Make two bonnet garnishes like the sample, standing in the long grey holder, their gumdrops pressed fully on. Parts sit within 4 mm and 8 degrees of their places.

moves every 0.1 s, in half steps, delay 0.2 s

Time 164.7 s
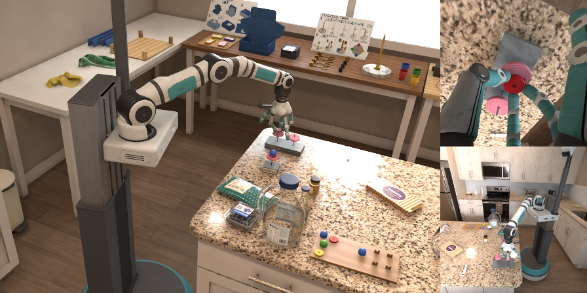C531 R584769747503600498584498555028t500479646i600467639m513519646r487518646l399467638e502673692

hold
R496496497
hold
Rt500501500m499499500r501499500
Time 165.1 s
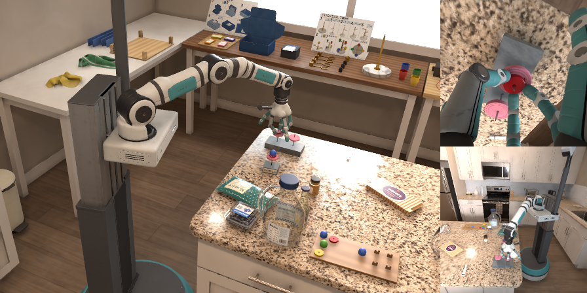C531 R583771747503600498584499555028t500479646i600467639m513519646r487518646l399467638e502673693

Rt500501500m500499500r500499500
Rt500499500m500501500r500501500
Rm501501500r499501500
Rt500498500
Rm501501500r499502500
Rt500495500i503499498m502503500r497504500l497499498
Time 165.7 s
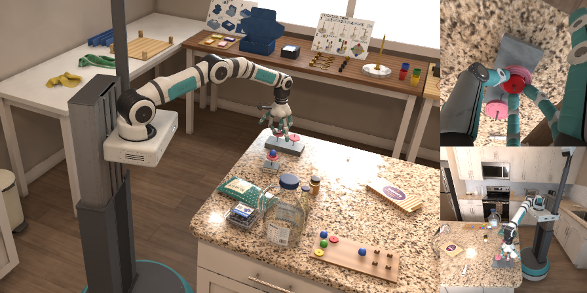C531 R583771747503600498584499555030t500478646i600467639m514519646r486519646l399467638e502673693

Rt500495500i508498495m502503500l493498495
Ri509497494m502503500r498503500l491497493
Ri508497493r499502500l492497493
Rt500499500i505498496m501501500
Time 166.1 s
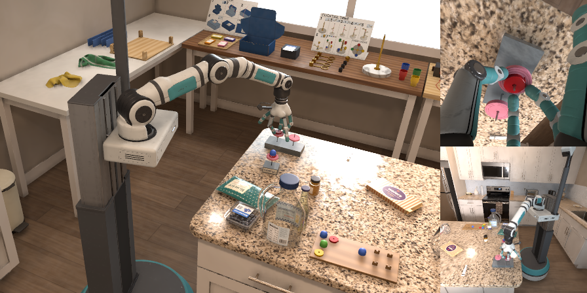C531 R583771747503600498584499555038t500473646i606466635m516522646r484522646l395466636e502673693

Ri503499497l497499497
R496486497l498499498
R498468498
R502444498503498496500
